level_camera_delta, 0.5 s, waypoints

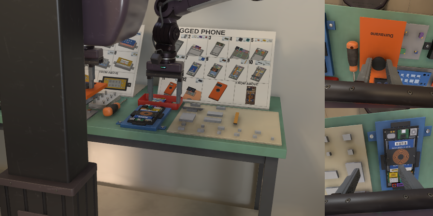R 16 355 1172, 0 100 0, -97 0 25, 80. L -246 330 1231, 0 100 0, -97 0 24, 28. Base. Camera 1283, 1 31 95, 100 -2 0

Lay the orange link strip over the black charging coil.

R694500500500500500500 L501500500500500500472 B500500500
